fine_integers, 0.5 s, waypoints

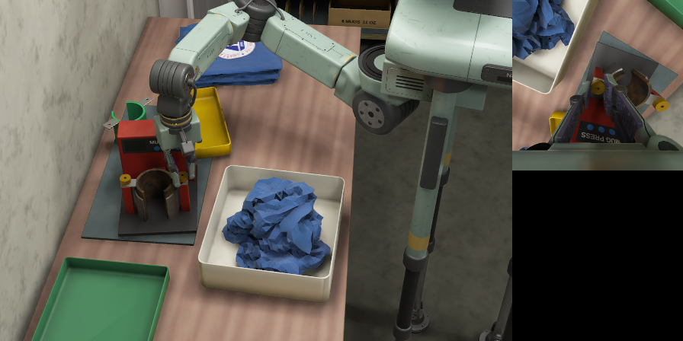R 603 247 128, 0 0 -100, 79 61 0, 21. Base. Camera 30 1442 1354, 24 -69 -68, -95 -30 -2
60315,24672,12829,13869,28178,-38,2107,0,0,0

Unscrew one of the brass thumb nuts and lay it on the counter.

60351,24844,12786,-4299,31120,43,1218,-32,-14,1
